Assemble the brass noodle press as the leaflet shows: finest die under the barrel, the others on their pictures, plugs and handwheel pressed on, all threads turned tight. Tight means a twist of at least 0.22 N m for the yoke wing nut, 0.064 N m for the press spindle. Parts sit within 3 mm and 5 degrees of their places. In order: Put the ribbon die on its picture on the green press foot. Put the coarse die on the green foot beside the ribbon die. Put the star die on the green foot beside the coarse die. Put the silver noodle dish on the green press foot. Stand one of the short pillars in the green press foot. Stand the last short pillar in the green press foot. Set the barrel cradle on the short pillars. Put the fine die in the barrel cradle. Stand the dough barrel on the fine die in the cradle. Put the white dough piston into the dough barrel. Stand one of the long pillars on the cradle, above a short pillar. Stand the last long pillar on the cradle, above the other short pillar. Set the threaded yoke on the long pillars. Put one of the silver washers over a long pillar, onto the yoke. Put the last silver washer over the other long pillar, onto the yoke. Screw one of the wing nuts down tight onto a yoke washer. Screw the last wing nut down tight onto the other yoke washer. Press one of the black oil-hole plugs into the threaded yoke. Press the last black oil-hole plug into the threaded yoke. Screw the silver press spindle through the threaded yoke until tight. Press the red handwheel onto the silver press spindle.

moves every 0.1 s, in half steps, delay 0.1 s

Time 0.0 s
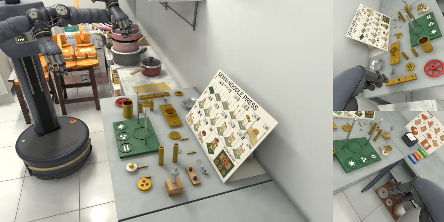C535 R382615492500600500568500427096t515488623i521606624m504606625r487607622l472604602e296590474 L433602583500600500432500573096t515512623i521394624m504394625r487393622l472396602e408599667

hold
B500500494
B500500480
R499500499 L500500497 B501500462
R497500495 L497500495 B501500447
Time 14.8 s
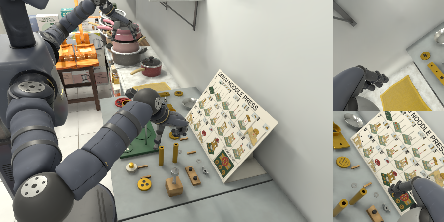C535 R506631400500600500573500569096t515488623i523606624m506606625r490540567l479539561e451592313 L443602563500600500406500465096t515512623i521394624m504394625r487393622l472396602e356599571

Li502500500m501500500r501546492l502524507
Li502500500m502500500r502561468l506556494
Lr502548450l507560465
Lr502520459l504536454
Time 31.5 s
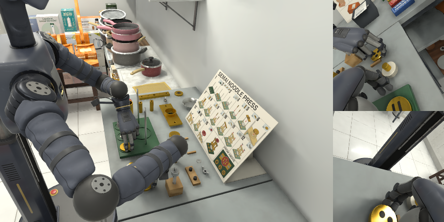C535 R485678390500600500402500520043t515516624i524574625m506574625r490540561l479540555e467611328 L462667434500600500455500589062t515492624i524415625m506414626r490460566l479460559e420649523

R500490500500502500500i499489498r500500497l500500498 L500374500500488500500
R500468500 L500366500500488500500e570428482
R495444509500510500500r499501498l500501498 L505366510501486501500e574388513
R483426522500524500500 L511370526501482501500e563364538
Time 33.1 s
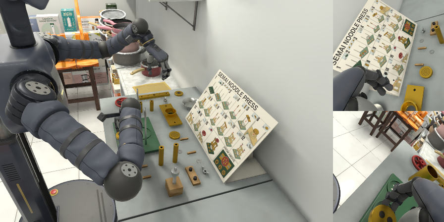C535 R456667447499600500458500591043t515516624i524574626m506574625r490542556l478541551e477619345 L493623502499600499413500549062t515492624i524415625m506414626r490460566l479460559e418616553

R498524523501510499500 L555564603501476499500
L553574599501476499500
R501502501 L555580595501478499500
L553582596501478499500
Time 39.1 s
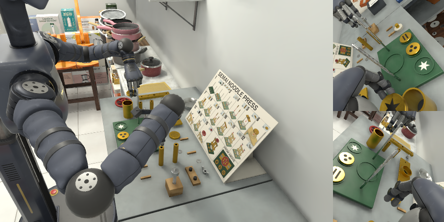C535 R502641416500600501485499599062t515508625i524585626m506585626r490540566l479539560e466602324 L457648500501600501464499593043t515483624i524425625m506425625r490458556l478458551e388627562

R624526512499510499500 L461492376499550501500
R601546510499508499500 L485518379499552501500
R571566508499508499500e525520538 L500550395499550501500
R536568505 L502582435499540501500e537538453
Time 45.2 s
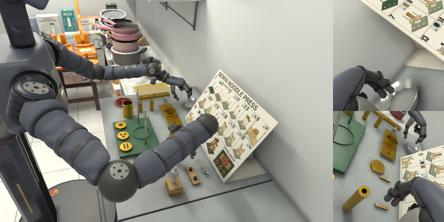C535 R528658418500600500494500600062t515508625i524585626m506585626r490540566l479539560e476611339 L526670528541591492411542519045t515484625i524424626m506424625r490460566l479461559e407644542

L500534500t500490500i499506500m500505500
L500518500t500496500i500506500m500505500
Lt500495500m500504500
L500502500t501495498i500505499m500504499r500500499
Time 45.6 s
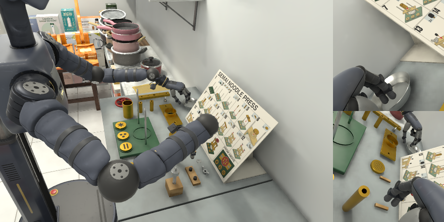C535 R528658418500600500494500600062t515508625i524585626m506585626r490540566l479539560e477611339 L526675528542590492411543518026t515474625i524434626m506433625r490460566l479461559e406647541

Lt501486496i499507498m500507497r500500497l500500498
L500500500t500501500i500499500m501500500r500499500l500500501
Lt499504501m500498501r500500501l500500501
Lt499502502i500502501m500502502
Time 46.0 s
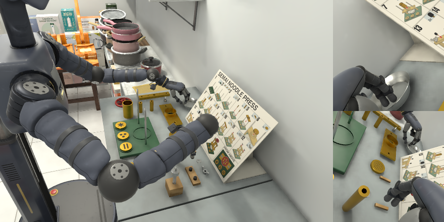C535 R528658418500600500494500600062t515508625i524585626m506585626r490540566l479539560e477611339 L526676528542590492411543518016t515467623i523437625m507437624r490460565l479461559e406647540

Li500504500
Lt500496500i500505500m500505500
Lt500495500i500505500m500506500
Lt500495500i500505500m500506500
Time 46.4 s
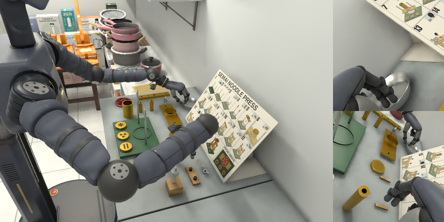C535 R528658418500600500494500600062t515508625i524585626m506585626r490540566l479539560e477611339 L526676528542590492411543518011t515467624i524440625m506440626r490460566l479461560e406647541

Lt500496500i500506500m500506500
Lt500496500i500506500m500506499
Li500504500m500501499
Lt501490496i499505497m499505497r500500499l500500499
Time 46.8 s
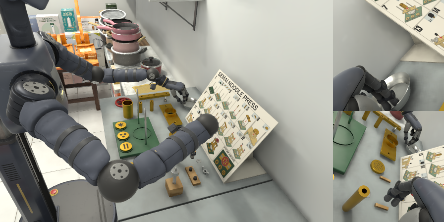C535 R528658418500600500494500600062t515508625i524585626m506585626r490540566l479539560e476611339 L526675528542590492412543518002t515463625i524446626m507446626r490460566l479461560e406647541

Lt502479491i497509495m499509495r500500497l500500497
Lt504472487i496513494m499513493l501500497
Lr500500497
L500486500i498513494m498513493r500500497l501499498
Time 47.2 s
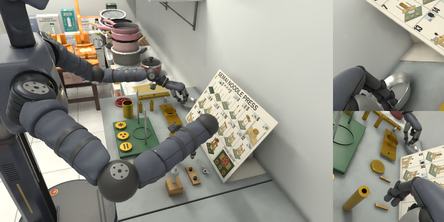C535 R528658418500600500494500600062t515508625i524585626m506585626r490540566l479539560e476611339 L526676528542590492411543518000t515461624i522447625m508447625r490460563l479461557e406647541

L500462500t503474488l501499498
L500440500r500500497l500500498
L500426500500500503500i497512495l500500498
L488420484502500507500r500499497l500500498
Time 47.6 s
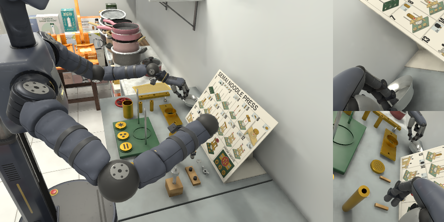C535 R528658418500600500494500600062t515508625i524585626m506585626r490540566l479539560e477611339 L526667528542590492411543518000t515461624i525448625m506447625r490460560l479460554e406645542

L469416456502500510500
L449426428502498513500r500499498l500499498
L434440406502498515500
L426454393501498517500
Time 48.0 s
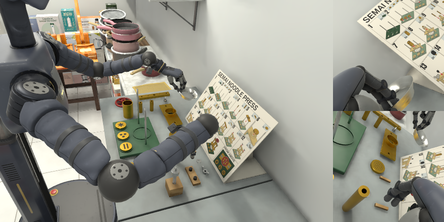C535 R528658418500600500494500600062t515508625i524585626m506585626r490540566l479539560e477611339 L518650517535593494408536518000t515461624i525448625m506447625r490459557l478459552e407642544

L426460391501498517500r500499499l500499499
L425462389502500515500
L425460389504500517500
L425460389502500518500i495512494r499498499
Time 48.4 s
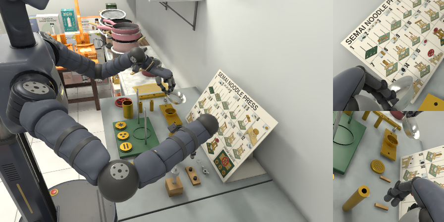C535 R528658418500600500494500600062t515508625i524585626m506585626r490540566l479539560e476611339 L502642494525597496405525517000t515461624i525448625m506447625r490458556l478458551e410643541

L425458389502498518500
L425460389504498517500
L425458389502500515500e576464442
L428478406502500515500e565450467
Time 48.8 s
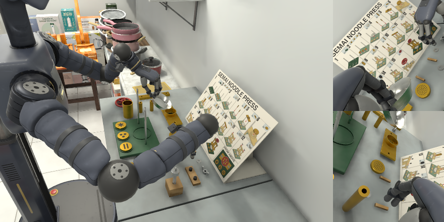C535 R528658418500600500494500600062t515508625i524585626m506585626r490540566l479539560e477611339 L486633471513599498402513515000t515460623i522446625m506447625r490457556l478458551e423641531

L437516433502500515500e536458492
L457558461502500515500e505480515
L481594485502500513500e476512524
L496600499500500508500
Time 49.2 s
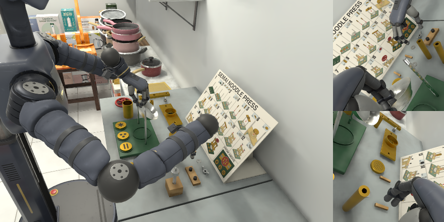C535 R528658418500600500494500600062t515508625i524585626m506585626r490540566l479539560e477611339 L474639459503600500401503515000t515460623i522446625m506447625r490457556l478458551e431633529

L500580500
L500548500500500503500
L499520499
Lt502476489i498514494
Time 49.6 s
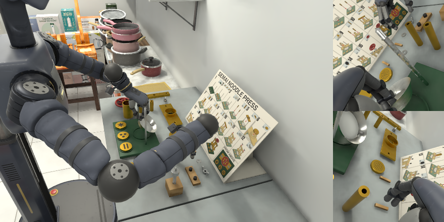C535 R528658418500600500494500600062t515508625i524585626m506585626r490540566l479539560e477611339 L474654459500600500401500515000t515460623i522446625m506447625r490457556l478458551e424640531

hold
hold
L497504500498500490500
L497512500498500482500
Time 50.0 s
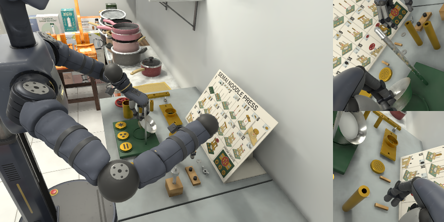C535 R528658418500600500494500600062t515508625i524585626m506585626r490540566l479539560e476611339 L474654459501600500401501515000t515460623i521446625m506447625r490457556l478458551e424640531

L493520502499500475500
L490522502498500469500
L487524502495500466500
L486524501495500466500
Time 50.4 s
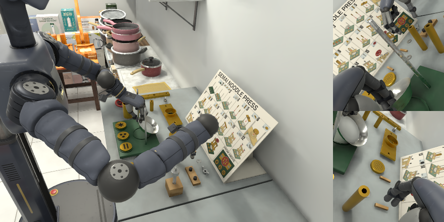C535 R528658418500600500494500600062t515508625i524585626m506585626r490540566l479539560e476611339 L473658459520598499403520514000t515460623i521446625m506447625r490457556l478458551e417644535

L483526501497500465500
L479526503497500465500e436522520
L476526503497500465500
L473524503497500468500
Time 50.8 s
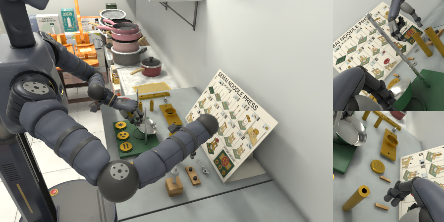C535 R528658418500600500494500600062t515508625i524585626m506585626r490540566l479539560e476611339 L470663459545589496412545514000t515460623i521446625m506447625r490457556l478458551e403649539

L473522503497500470500
L473520503497500473500
L480518501499500480500
L489516501499500489500
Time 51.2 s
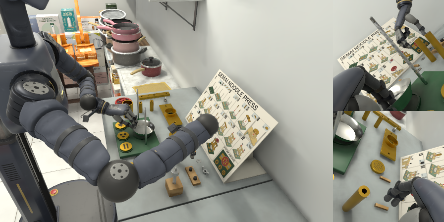C535 R528658418500600500494500600062t515508625i524585626m506585626r490540566l479539560e477611339 L465668459562578494423562513000t515460623i521446625m506447625r490457556l478458551e389653541

L496518502500500494500t501477490i499514494
L499518501
L500512500
L500504500
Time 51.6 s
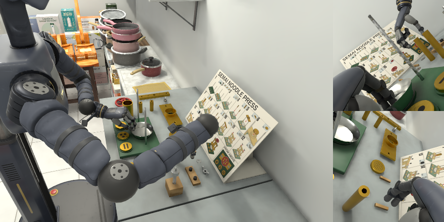C535 R528658418500600500494500600062t515508625i524585626m506585626r490540566l479539560e477611339 L464671460565576494425565513000t514460623i523446625m506447625r490457556l478458551e385654541

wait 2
Lt500488495i499507497m499507496
Lt500499500i500500501m500501500
L500498500t500501500i500498500m500499500
Lt500502500i500497500m500497500
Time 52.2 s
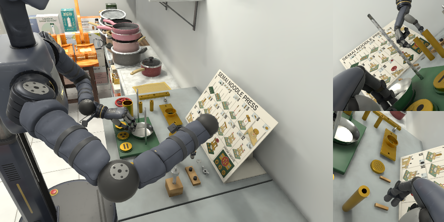C535 R528658418500600500494500600062t515508625i524585626m506585626r490540566l479539560e477611339 L464672460565576494425565512001t514461624i523445626m506446626r490457556l478458551e385655541

Lt500503499i500496499m500496499
Lt500507500i500493500m500492500r500501502l500501501
Lr501504504l501503503
Lr500501505l500501504
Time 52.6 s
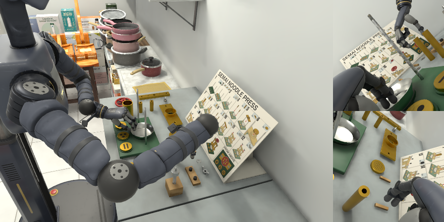C535 R528658418500600500494500600062t515508625i524585626m506585626r490540566l479539560e476611339 L464671460565576494425565512012t514467624i523439625m506439625r490458557l478459551e385655541

Li501499500r500501503l501501503
Lr500499504l500499504
Ll501501504
Lr500499503l501501504
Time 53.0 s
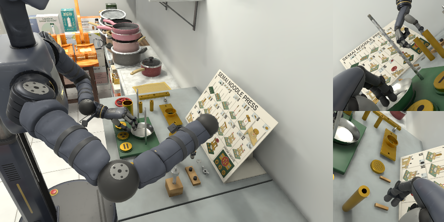C535 R528658418500600500494500600062t515508625i524585626m506585626r490540566l479539560e476611339 L464671459565576494425565512017t514469624i524437626m506437626r490459562l478460556e385655541

L493494502r500500502e504496504
L483482504l500500501e499494507
L480472504r500501501e496494507
L487468502r500501501
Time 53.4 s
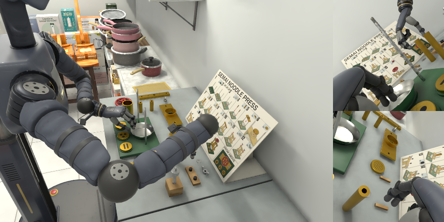C535 R528658418500600500494500600062t515508625i524585626m506585626r490540566l479539560e477611339 L462669460565576494425565512017t514469624i524437626m506437626r490459565l479461559e385654542

L508468500502500507500
L534472495501500520500
L551472492502500534500
L556472491505500548500e611472476
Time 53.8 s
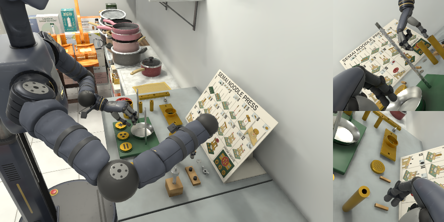C535 R528658418500600500494500600062t515508625i524585626m506585626r490540566l479539560e477611339 L464663460560580495421560513017t514469624i524437626m506437626r490460566l479461560e390653542

L551470492506502556500e620458471
L536466492506502562500
L524454494505504561500
L512428495503508548500
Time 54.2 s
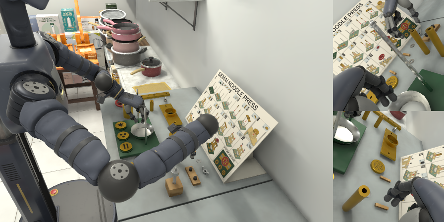C535 R528659418500600500494500600062t515508625i524585626m506585626r490540566l479539560e476611339 L474658458525597498404525515017t514469624i524437626m506437626r490460566l479461560e414645535

L504404498497510533500
L500382503491512516500e556432497
L495378517488516508500e536420532
L487388550483522507500e500434557
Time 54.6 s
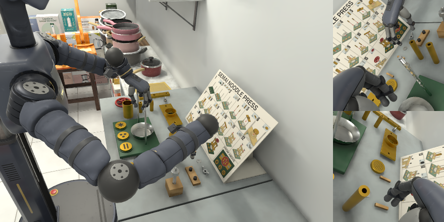C535 R528658418500600500494500600062t515508625i524585626m506585626r490540566l479539560e476611339 L474635458499600494403500523017t514469624i524437626m506437626r490460566l479461560e429633531

L479416583479526508500
L475458612476526508500
L476500626478526510500
L481538626478528512500
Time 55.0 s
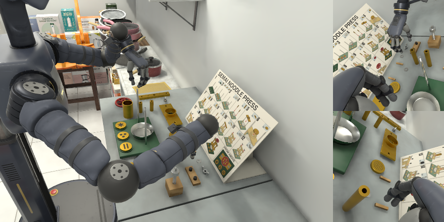C535 R528658418500600500494500600062t515508625i524585626m506585626r490540566l479539560e476611339 L470620477491598481409500540017t514469624i524437626m506437626r490460566l479461560e423625545

L493568612478528512500
L505594593479526514500
L513608576482526514500
L515608564485522511500
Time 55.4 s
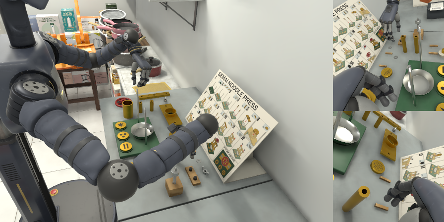C535 R528658418500600500494500600062t515508625i524585626m506585626r490540566l479539560e476611339 L468636499477592469419500558017t514469624i524437626m506437626r490460566l479461560e401633555

L513596549488516508500
L507576525495510503500
L502550507
L500524500
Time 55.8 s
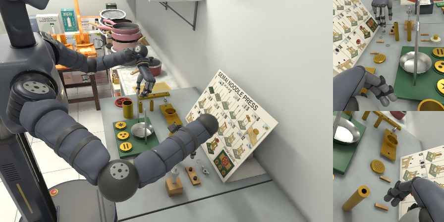C535 R528658418500600500494500600062t515508625i524585626m506585626r490540566l479539560e476611339 L470654507469588464425501567017t514469624i524437626m506437626r490460566l479461560e396639553

hold
hold
Lt501503501i500497500m500497500
Lt501508501i500492500m500492500
hold
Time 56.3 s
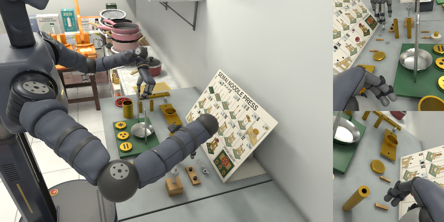C535 R528658418500600500494500600062t515508625i524585626m506585626r490540566l479539560e476611339 L470656507469588465425501566019t515470624i524437626m506436626r490460566l479461560e395640552

Lt500505500
hold
hold
hold
L500514500499500501500
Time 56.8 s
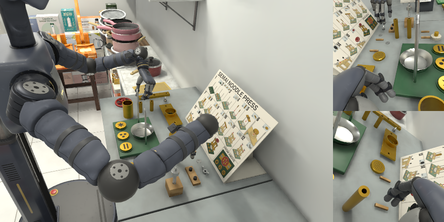C535 R528658418500600500494500600062t515508625i524585626m506585626r490540566l479539560e477611339 L470656507469589465425500566033t515477625i524429626m506429626r490460566l479461560e395640552

L500532500
L499542499
L500540500501500501500
L500536500
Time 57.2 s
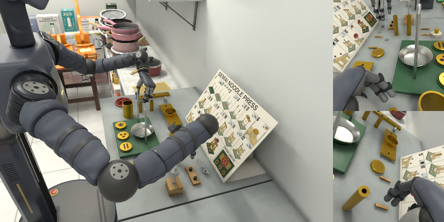C535 R528658418500600500494500600062t515508625i524585626m506585626r490540566l479539560e476611339 L470661507469588464425500566033t515477625i524429626m506429626r490460566l479461560e394642551

L500532500
L500522500
hold
hold
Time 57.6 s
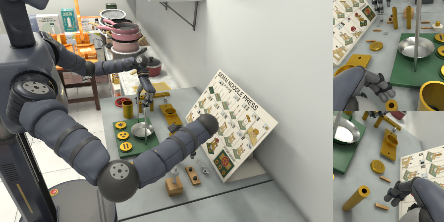C535 R528658418500600500494500600062t515508625i524585626m506585626r490540566l479539560e476611339 L470668507468588465425500567033t515477625i524429626m506429626r490460566l479461560e393644550

Lt500495500i500503500m500503500r500500501
Lt500493500i500506500m500506500
Lt500493500
Lt500494500i500506500m500506500
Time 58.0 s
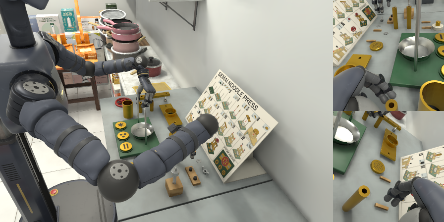C535 R528658418500600500494500600062t515508625i524585626m506585626r490540566l479539560e476611339 L470668507469588465425500566024t515472625i524434626m506433626r490460566l479461560e393644550

Lt500495500i500506500m500506500
Lt500495500i500506500m500506500
Lt500499500i500506500m500506500
Lt500496499i499503499m500502499
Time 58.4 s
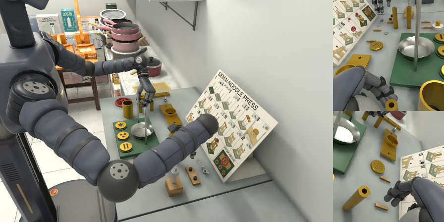C535 R528658418500600500494500600062t515508625i524585626m506585626r490540566l479539560e476611339 L470668507469588465425500566014t515468625i524439626m506439626r490460566l479461560e393644550

Lt501488496i499505498m500505497r500500498l500500499
Lt502480493i498508497m500507496r500500497l501500497
L499500499t502478492i498510496m500509496r500500497
L499482499t502481493r500500497l501499497
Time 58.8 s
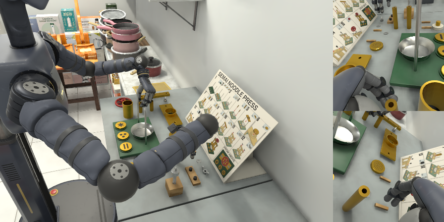C535 R528658418500600500494500600062t515508625i524585626m506585626r490540566l479539560e476611339 L470668507469588465425500566011t515466624i524440626m506440625r490460564l479461558e393644550

L500458500t501486496i498508497m500507497r500500497
L500432500r500500497l500500498
L500412500501500499500t501485495r500500497l500500498
L500394497501498496500t502482494i499509497m499508496l500500498
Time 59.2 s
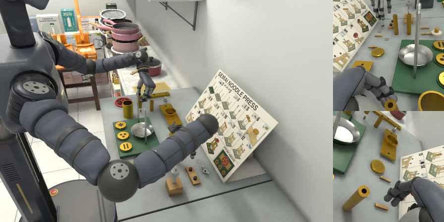C535 R528658418500600500494500600062t515508625i524585626m506585626r490540566l479539560e477611339 L470658507469588465425500566012t515467625i524440625m507440625r490460560l479460555e394641552

L500380494501498496500t502480493i499510497m499509496r500499497l500499498
L497378479501500496500m499510496l500499498
L499382456504500496500
L501396431504500496500r500499499l500499499
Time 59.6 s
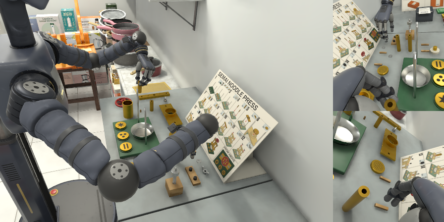C535 R528658418500600500494500600062t515508625i524585626m506585626r490540566l479539560e477611339 L470633504472590466425501566010t515466624i525441626m506440626r490459557l478459552e401633555

L502412411503500494500
L502428402503498494500
L501438406503498494500m500510495r499499499
L499464429501500496500
